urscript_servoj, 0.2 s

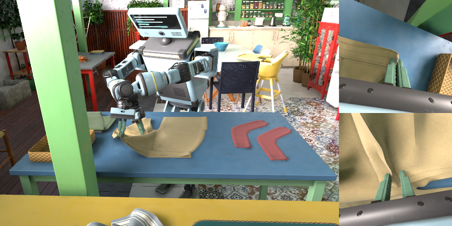R joints 101 3 -87 69 86 -75 126, 519 81 20, -10 26 -96, -88 -47 -4, 20. L joints 119 7 -106 44 -97 68 -104, 739 130 111, 38 11 -92, 55 -83 12, 3. Torso joints 405. Base. Camera 1543 896 663, -79 -49 -38, -52 85 -2
servoj([1.7607, 0.0546, -1.5141, 1.1974, 1.5022, -1.3081, 2.1908]) # right
rq_move(208) # right
servoj([2.0806, 0.1187, -1.8453, 0.7719, -1.6915, 1.1828, -1.8095]) # left
rq_move(247) # left
set_torso([0.405])
set_base([0.000, 0.000, 0.0000])

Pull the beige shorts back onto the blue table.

rq_move(228) # right
servoj([2.0806, 0.1192, -1.8451, 0.7725, -1.6919, 1.1815, -1.8100]) # left
rq_move(255) # left
